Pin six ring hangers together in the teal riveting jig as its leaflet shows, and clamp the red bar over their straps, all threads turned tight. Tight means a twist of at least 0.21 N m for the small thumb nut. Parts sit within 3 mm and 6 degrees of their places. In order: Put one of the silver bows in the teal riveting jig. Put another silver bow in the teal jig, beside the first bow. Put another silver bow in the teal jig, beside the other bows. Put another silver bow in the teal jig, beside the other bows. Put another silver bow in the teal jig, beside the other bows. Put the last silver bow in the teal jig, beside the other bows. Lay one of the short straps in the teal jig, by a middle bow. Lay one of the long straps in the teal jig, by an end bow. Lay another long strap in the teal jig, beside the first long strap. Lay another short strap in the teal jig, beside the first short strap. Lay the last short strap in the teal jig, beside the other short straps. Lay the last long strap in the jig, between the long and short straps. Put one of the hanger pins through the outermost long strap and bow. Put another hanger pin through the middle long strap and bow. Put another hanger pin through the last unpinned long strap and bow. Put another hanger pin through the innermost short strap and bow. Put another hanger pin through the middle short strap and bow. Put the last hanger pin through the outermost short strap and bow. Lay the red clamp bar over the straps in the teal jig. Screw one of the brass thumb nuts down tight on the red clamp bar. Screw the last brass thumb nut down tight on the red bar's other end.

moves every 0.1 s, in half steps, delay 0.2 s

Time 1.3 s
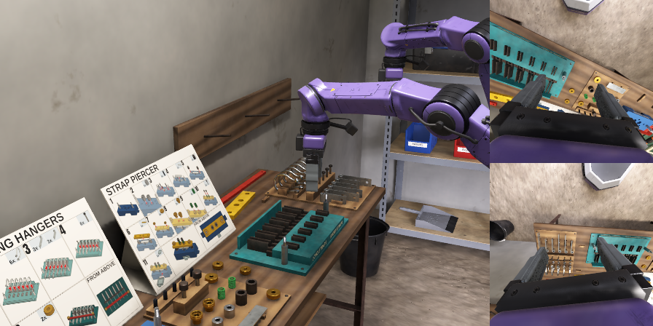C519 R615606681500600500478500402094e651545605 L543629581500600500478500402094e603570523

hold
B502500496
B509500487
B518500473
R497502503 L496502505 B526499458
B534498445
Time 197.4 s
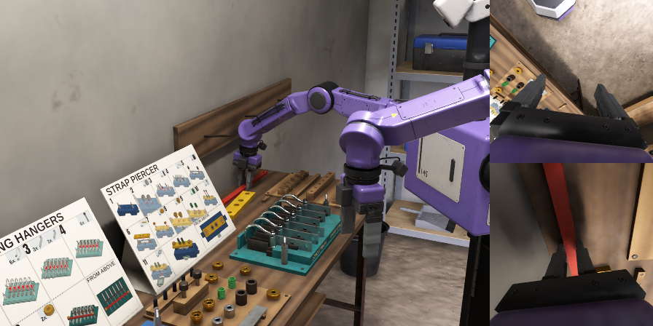C519 R498692739489599506588512455022e563598691 L555629498500600500524500403094e635551493

R487500473
hold
R499500498
hold
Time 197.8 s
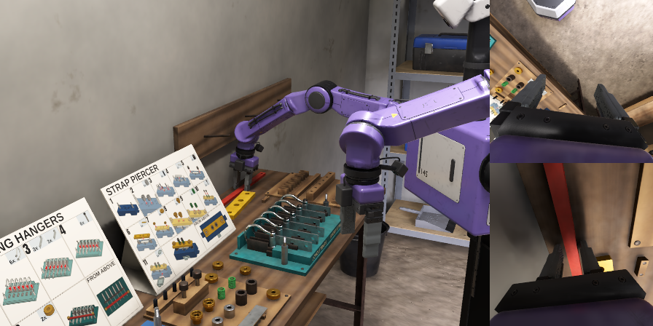C519 R495692733489599506588512455034e561597688 L554630497500600500524500403094e635551493

hold
hold
R515488505500500500496
R531474509
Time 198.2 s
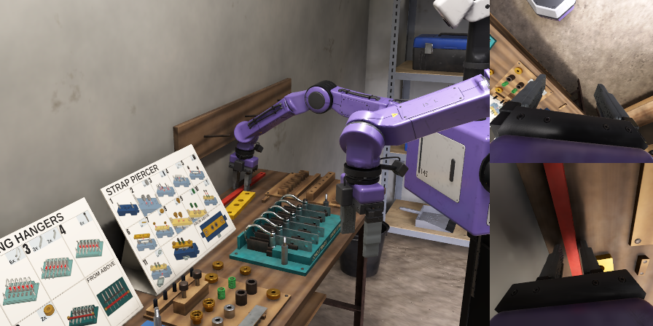C519 R495692733489599506588512455034e561597688 L555629498500600500524500403094e635551493

R546460514498500499500
R554454516
R558452517499500498500
R559452518
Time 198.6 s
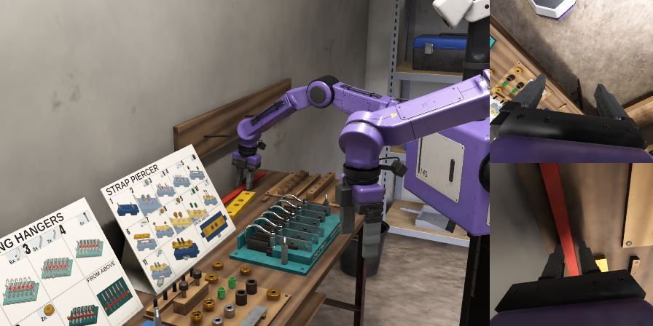C519 R500688734489599505588512455030e565589690 L554629498500600500524500403094e635551493

R559452518
R559452518499500496500
R559452518e534448499
R558452517e532452499
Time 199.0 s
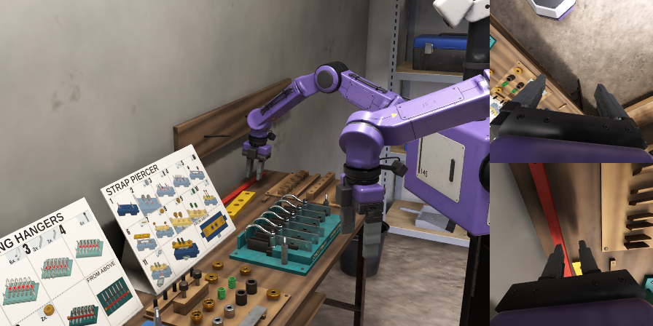C519 R510680737489599505588512455030e571578692 L554629498500600500524500403094e635551493

R554456516499500498500e530458498
R546462514
R536472511499500498500
R525480507
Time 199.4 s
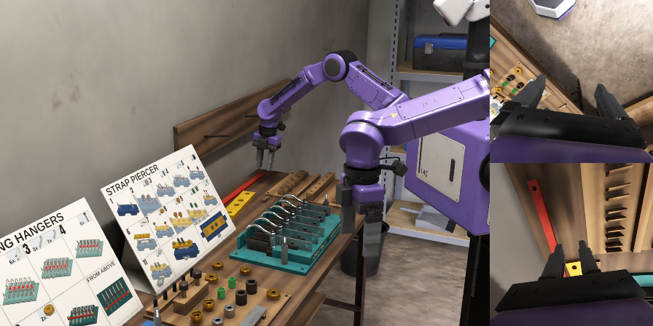C519 R519673740491599505589510455030e577571691 L555629498500600500524500403094e635551493

R517486507
R512490503
hold
R504496501
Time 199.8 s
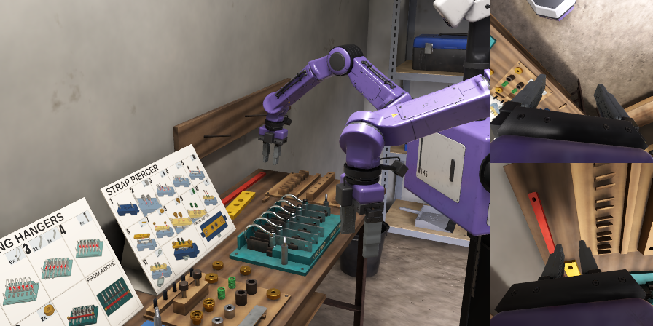C519 R523669741491600504589509455030e579568691 L555629498500600500524500403094e635551493

hold
hold
hold
R479510494
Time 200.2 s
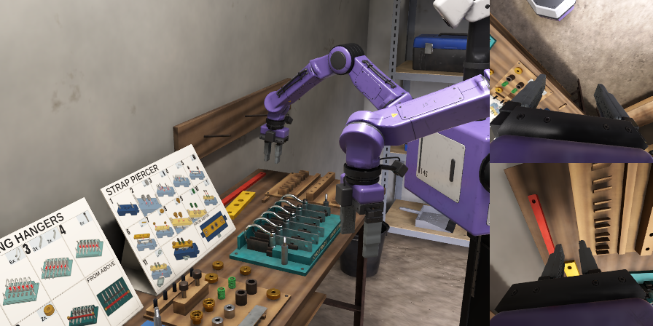C519 R524668742492600504589509455030e580568691 L555629498500600500524500403094e635551493

R455524489
R423542479
R399554474
R388562471
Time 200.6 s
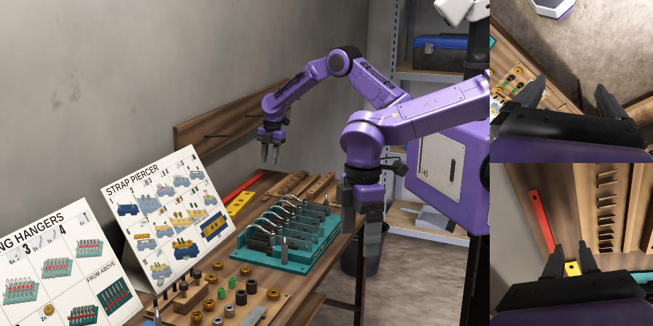C519 R518671740492600504589509455030e576572691 L555629498500600500524500403094e635551493

R389566474500500500500
R414568479
R443568487
R472558496
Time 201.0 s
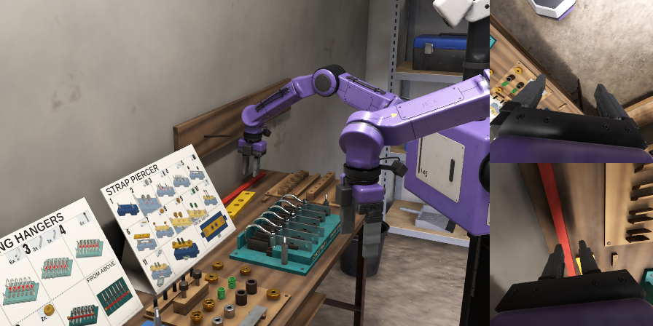C519 R500682736493600504589508455030e565589690 L554629498500600500524500403094e635551493

R487544500
R496532501
R498524501
R498516499
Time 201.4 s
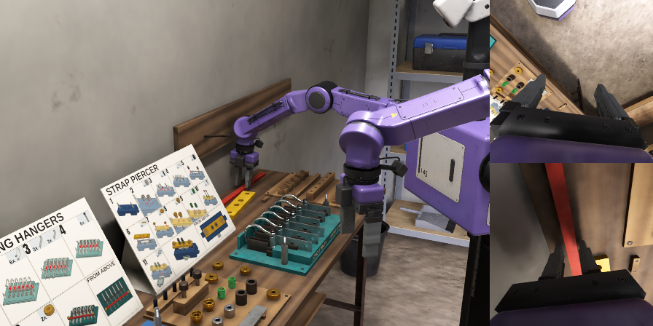C519 R497691735493600504589508455030e562598690 L554629498500600500524500403094e635551493

hold
hold
R500500500500500500482
hold
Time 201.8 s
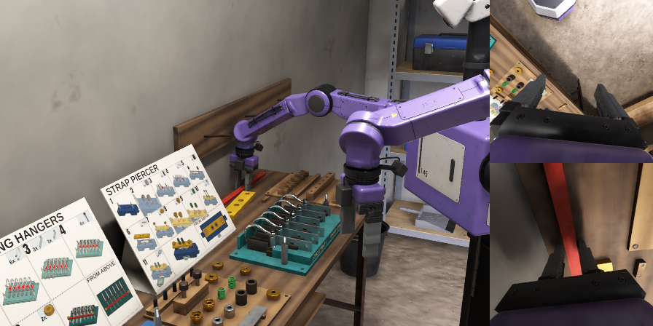C519 R496693735492600504589509455030e562600690 L555629498500600500524500403094e635551493

hold
hold
hold
hold
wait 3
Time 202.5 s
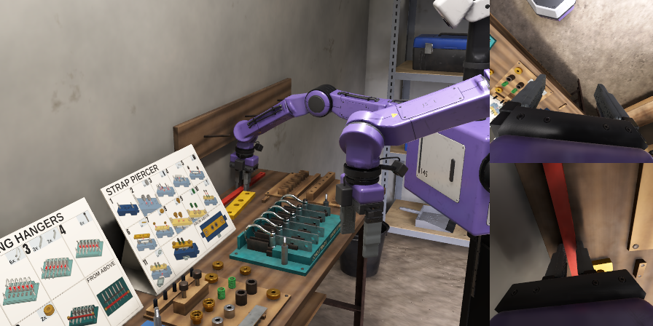C519 R496693735492600504589509455022e562600690 L554629498500600500524500403094e635551493

hold
R502476499
R507450498
R515414492
R530394484e526392483
R555388468e540370478
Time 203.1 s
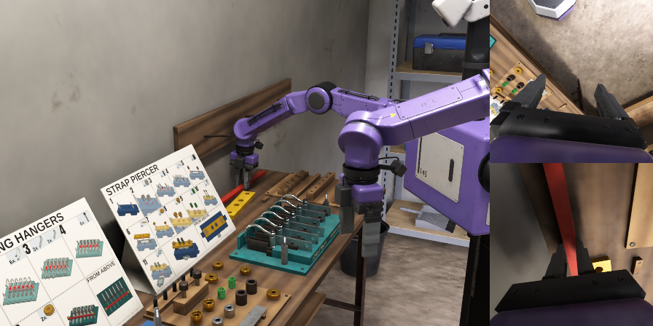C519 R497687735493600504589508455022e563594690 L554629498500600500524500403094e635551493

R580398455e553360468
R597412441
R602424430
R596438416
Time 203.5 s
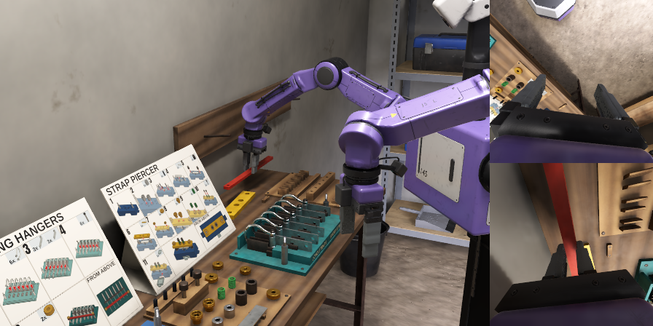C519 R508671729492600504589509455022e571572685 L554629498500600500524500403094e635551493

R584452398
R567468380
R551480369
R540490364499498498500
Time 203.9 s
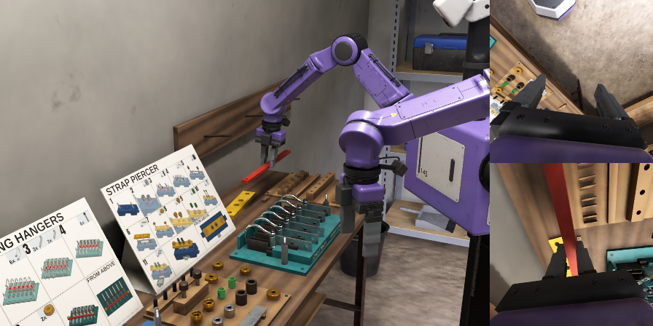C519 R522663713492600504588509454022e582555675 L554629498500600500524500403094e635551493

R536494363e522464417
R534494362499500498500
R535494360499500498500
R535496360
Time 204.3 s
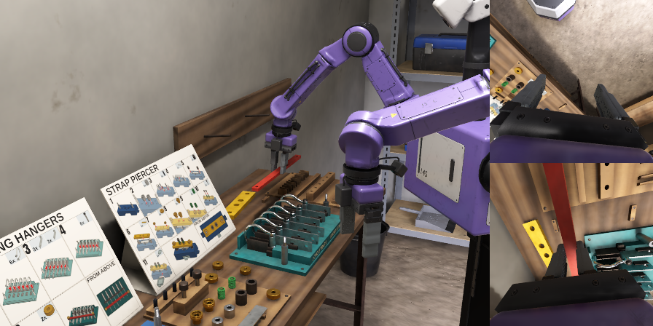C519 R528662691493600504589508455022e586548662 L554629498500600500524500403094e635551493

R535496360
R534496362
R534496362
R534496362499500498500e535492423
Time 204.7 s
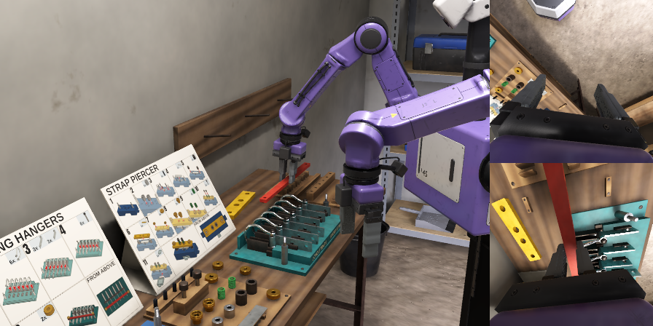C519 R534662668494600504589507454022e591545648 L554629498500600500524500403094e635551493

R537496361e537496423
R534496362e539500426
R534498370498498499500e540504437
R526508397e520506460
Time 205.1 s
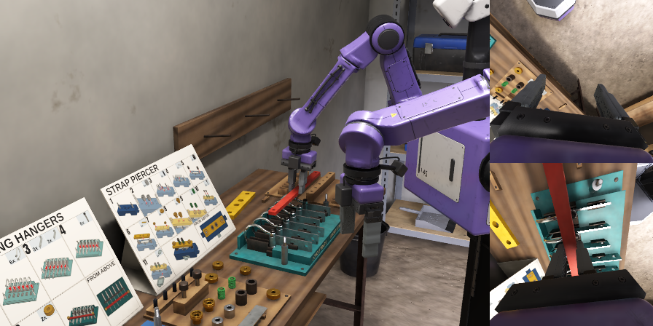C519 R540662645495600504588506454022e597544635 L554629498500600500524500403094e635550493

R520518427e501508484
R512522453498500499500
R507520471
R504512480498500499500
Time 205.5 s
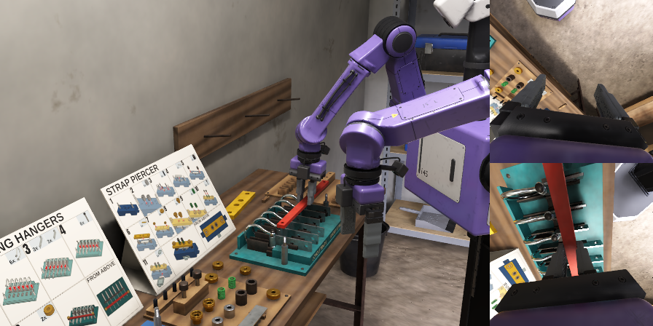C519 R544665630495600503589506454022e599545630 L555629497500600500524500403094e635551493

R504506487
R503502490
hold
R501498498
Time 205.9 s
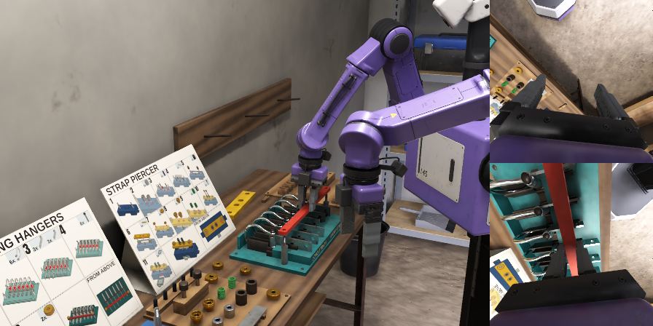C519 R544667628495600502589505454022e598546629 L554629498500600500524500403094e635551493

hold
hold
hold
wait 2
R502498499
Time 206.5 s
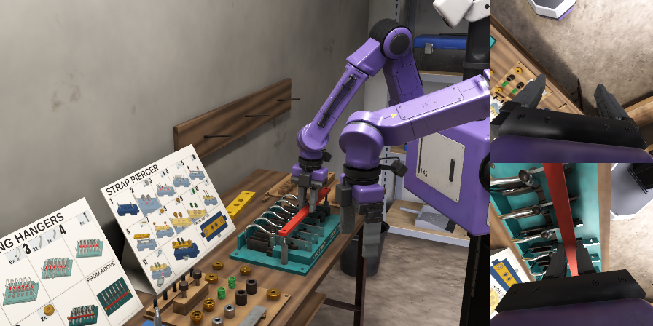C519 R544668627495600502589505454022e597546629 L554629498500600500524500403094e635551493

R502502499
R504502499
R504502499
R502504499
R502506501
R500510500
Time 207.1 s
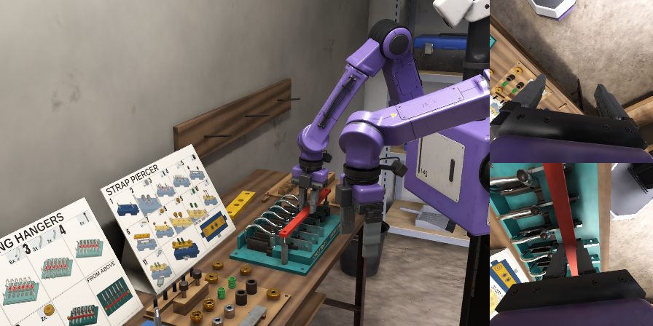C519 R544669627495600502589505454022e597546628 L554629498500600500524500403094e635551493

R500510500
R502510501
R502508501
R502508501
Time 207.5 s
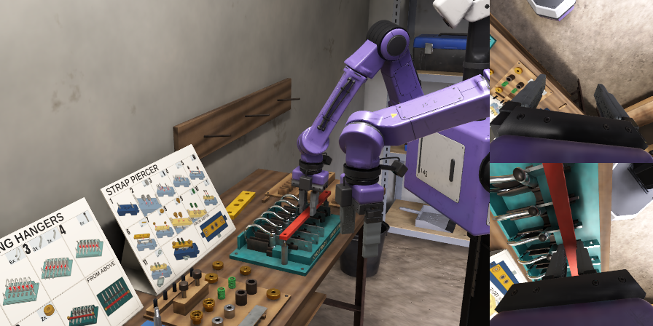C519 R544671627495600502589505454022e595547628 L554629498500600500524500403094e635551493

R502510501
R500510500
R501510498
R501508498
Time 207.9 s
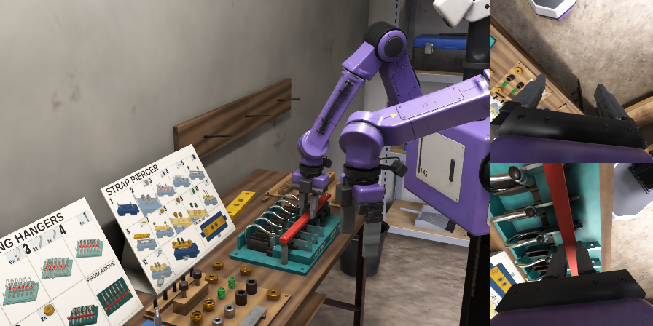C519 R544673627495600502589505454022e593548628 L554629498500600500524500403094e635551493

R502508499
R502508501
R502506501
hold
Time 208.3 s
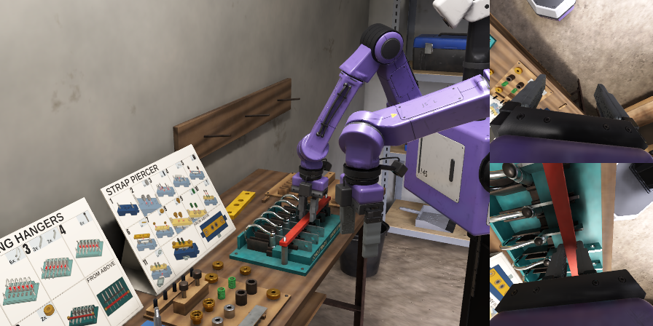C519 R544675627495600502589505454022e591549628 L554629498500600500524500403094e635551493

hold
R500500500500500500516 L488518507500502500460
L472538517500504500460
R500480500 L452566528500508500464
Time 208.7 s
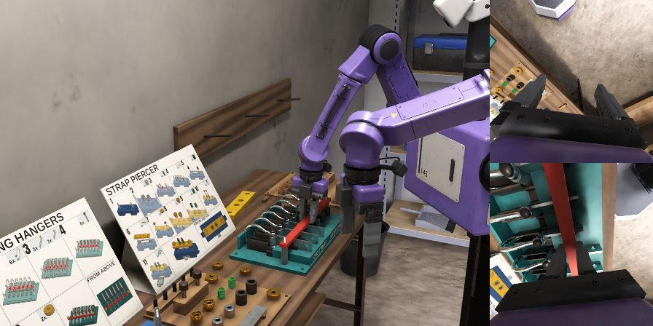C519 R544676627495600502589505454022e590549628 L554629498500600500524500403094e635551493

R500456500 L437586538500510500500
R500420500 L427598541500512500500
R502402501e578462525 L429598542499510502500
R502412501e567468526 L446576534501508502500
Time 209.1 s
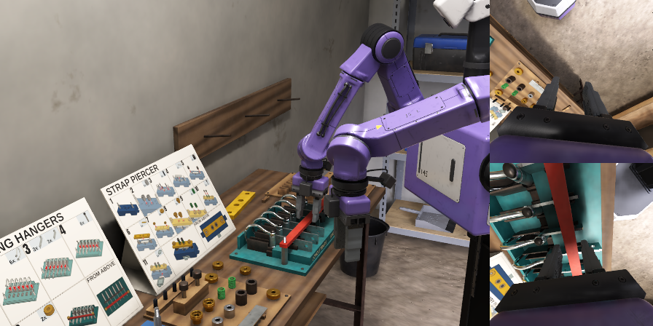C519 R544672627495600502589505454038e596546629 L546640502501600500519500402047e621555495

R502438501e542478533 L464550525501506502500
R502460501e515482555 L477532516
R506470500500498494500e488484611 L480524511499504502500
R504470499501498496500e460498684 L480524511
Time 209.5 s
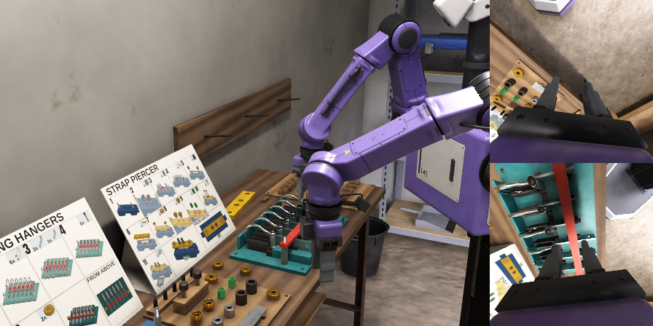C519 R545658627495600502589506454038e604542634 L538653507501600500515500401047e611560498

R498470501500500500500e454516697 L480522511
R491470503e465526661 L481522513500502500500
R489476503e483522593 L487516509
R496486499e494512542
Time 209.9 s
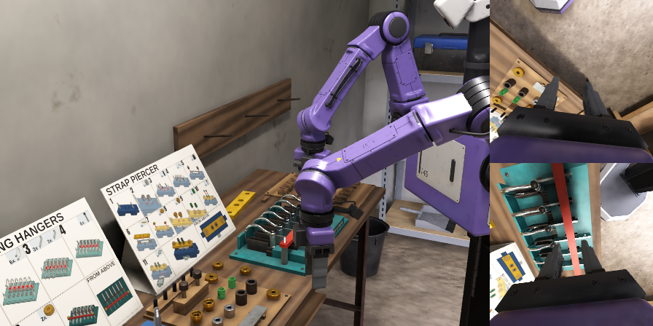C519 R545653627497600502589504455038e599543663 L534657509500600500513500401047e607563499

R499494496501500502500e499504512
hold
hold
L501500502
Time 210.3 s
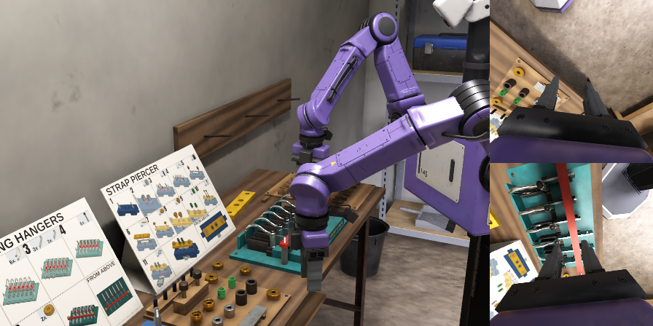C519 R544651627495600503589505454038e598544668 L533658510500600500513500401047e606564499

B500500498
B500500491
B500500478
R501500502 L499498502 B500500463
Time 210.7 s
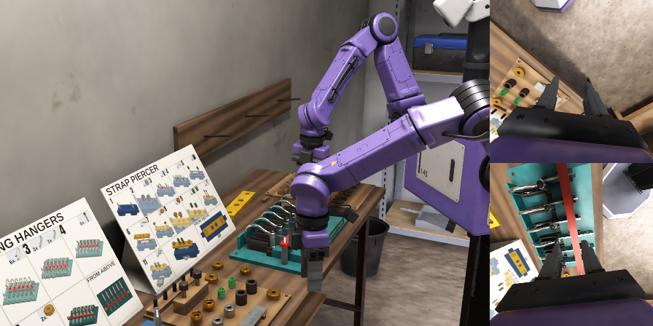C519 R545651628495600503589506454038e598544669 L533658510500600500512500401047e606563499

L498498506 B500500449
B500500438
R501500504 L499500504500502500500 B500500430
L499500502 B500500424
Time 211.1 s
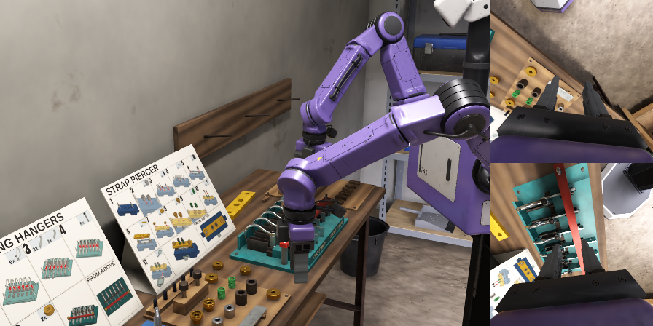C519 R549651639495600503583506445038e609544675 L524658524500600500501500400047e593563507

B500500420
B500500419
B500500422
B500500428
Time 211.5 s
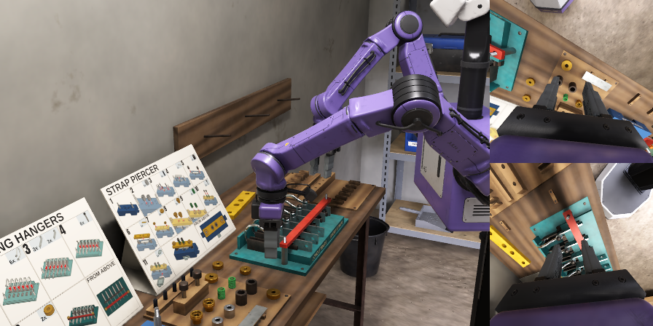C519 R561651661496600504569506428038e627544683 L512658554500600500479500402047e575564522

B500500435
B500500445
B500500458
L501500498 B500500472
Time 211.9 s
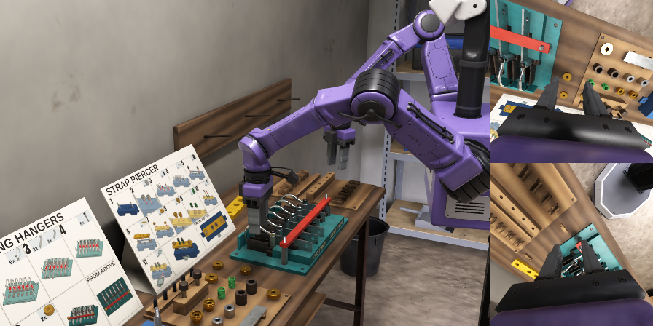C519 R576651679497600505554506416038e644544687 L507658583500600500460500408047e563564538

R499500498 L499500496 B500500486
R497500495 L500500494
hold
hold
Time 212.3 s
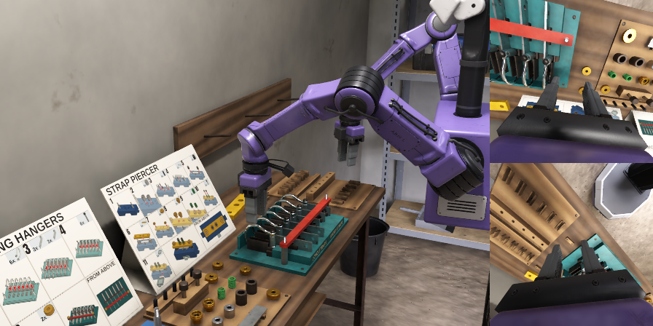C519 R582651684497600505547506412038e649544687 L506658593500600500454500411047e560564543

hold
hold
hold
hold
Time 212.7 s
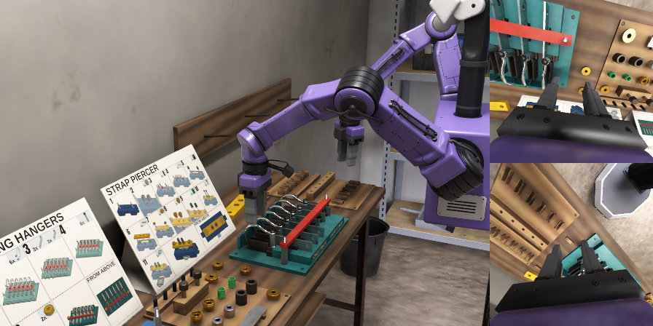C519 R582651683497600505548506412038e649544687 L506658593500600500454500411047e560563543

hold
hold
hold
L484514497
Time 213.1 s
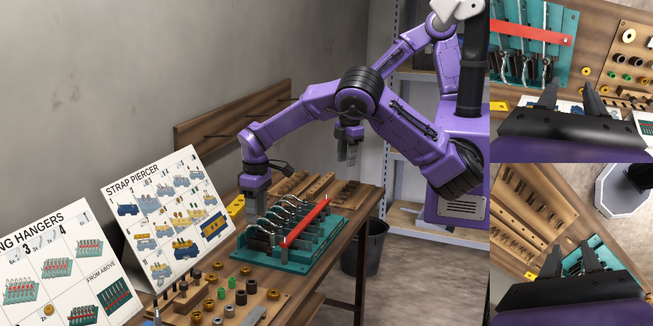C519 R582651683497600505548506412038e649544687 L506658593500600500454500411047e560563543

L468528497
L450542494
L442548493
L438550492
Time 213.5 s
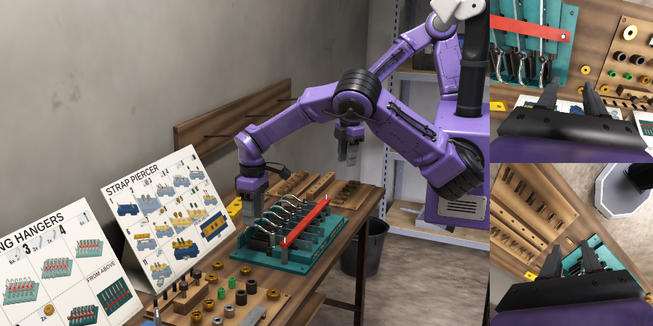C519 R582651683497600505548506412038e649544687 L502662592501600500454500411047e558567544

L438550492
L437550494
L437552494
L439550495499498502500
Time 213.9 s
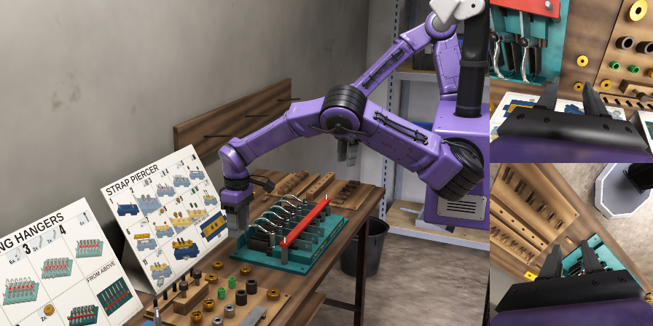C519 R582651683497600505548506412038e649544687 L492670591501600500454500411047e552577547

L443548494
L456536495
L468526495
L482512499
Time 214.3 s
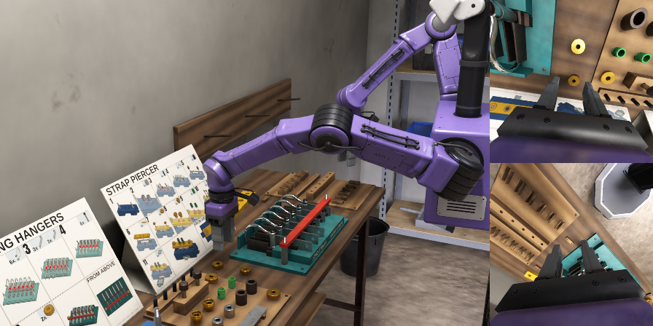C519 R582651683497600505548506412038e649544687 L482678590501600499455500411047e547588551

hold
hold
hold
L500520500
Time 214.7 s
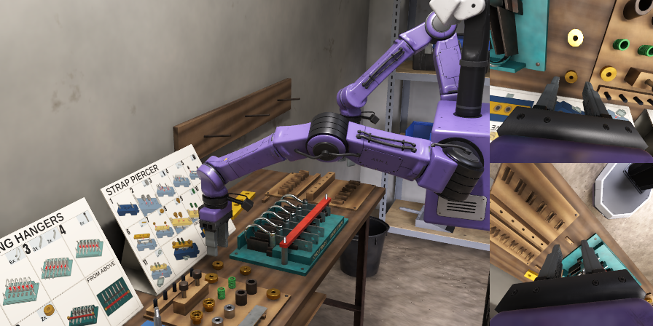C519 R582651683497600505548506412038e649544687 L480680590500600500455500411047e547591552

L498540501
L498558501
L498560501
L498550501
L499538502
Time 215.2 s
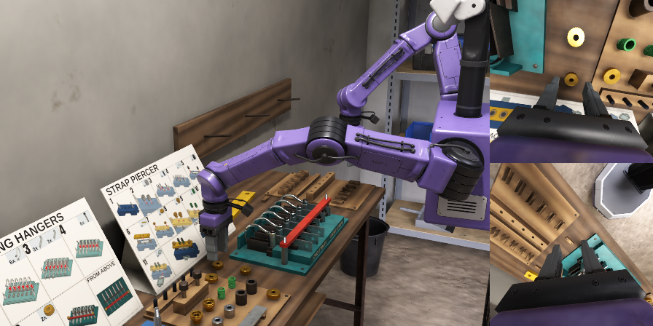C519 R582651683497600505548506412038e649544687 L480686590500600500455500411047e545596554

L500522500
L500510500
hold
L500500500501500502473
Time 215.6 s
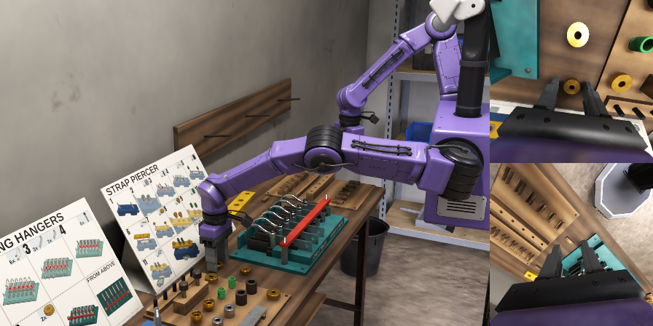C519 R582651683497600505548506412038e649544687 L480693590500600500455500411047e545599555

hold
hold
hold
hold
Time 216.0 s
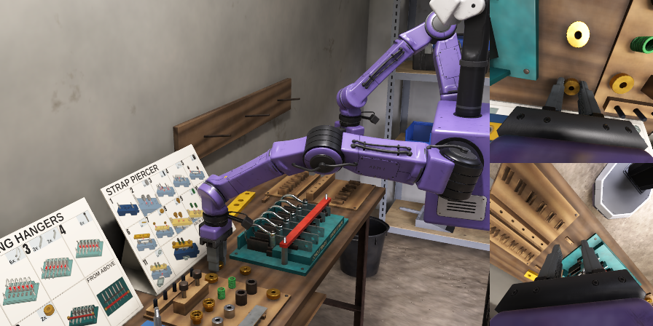C519 R582651683497600505548506412038e649544687 L479693590499600500455500411029e545598554

hold
L500474500
L500448500
L500416500e506454481
L504398499e511444478
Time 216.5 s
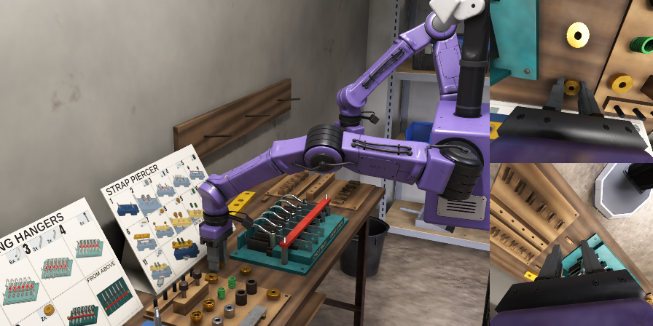C519 R582651683497600505548506412038e649544687 L479690590499600500455500411029e545596554

L515384500
L534382499
L571406500
L604436499
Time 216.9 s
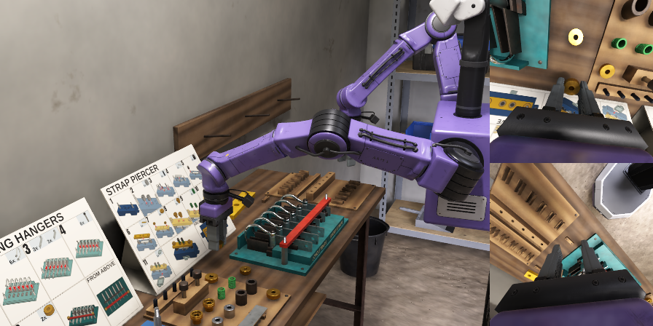C519 R582651683497600505548506412038e649544687 L481672590499600500455500411029e548584550

L632468499
L642486498e555416462
L642496498e554428466
L636502498
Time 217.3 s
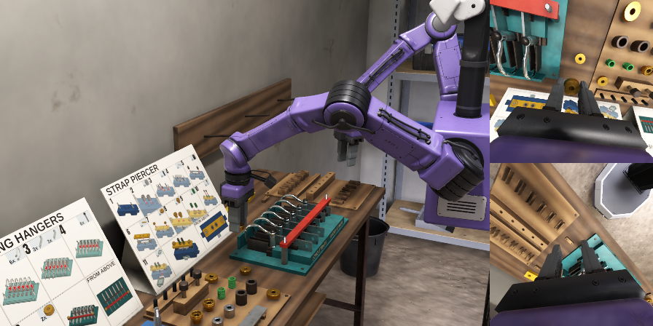C519 R582651683497600505548506412038e649544687 L500664590498600500455500411029e557568543

L611510499
L584520500
L552522499
L534520499
